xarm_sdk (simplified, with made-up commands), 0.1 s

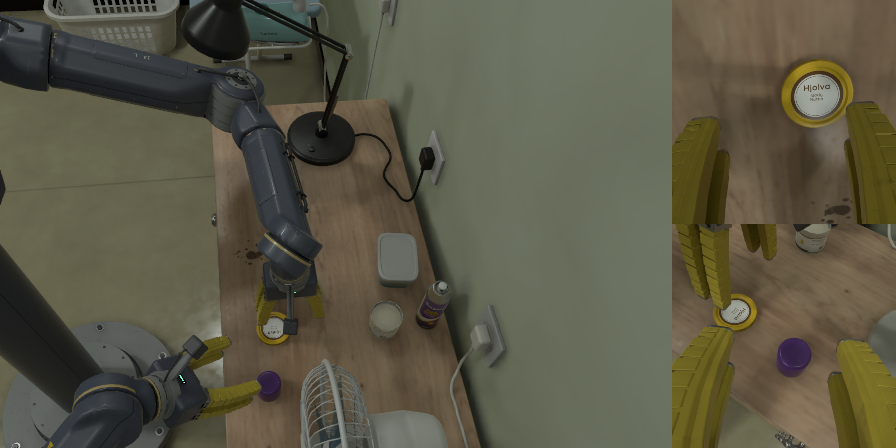R 581 -94 142, 52 60 -61, 76 -65 0, 73. L 631 66 61, 0 -2 -100, -93 -37 0, 86. Camera 750 -390 1093, -6 55 -84, 98 21 7
right.set_servo_cartesian([580.8, -94.1, 141.6, 179.6, -52.4, 49.5])
right.set_gripper_position(559)
left.set_servo_cartesian([630.5, 65.8, 60.8, 179.9, -1.1, -68.5])
left.set_gripper_position(667)

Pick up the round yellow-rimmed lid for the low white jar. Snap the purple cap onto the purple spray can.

right.set_servo_cartesian([599.8, -92.6, 98.6, 179.8, -53.8, 49.3])
right.set_gripper_position(556)
left.set_servo_cartesian([606.5, 47.3, 55.8, 180.1, -0.1, -68.0])
left.set_gripper_position(664)
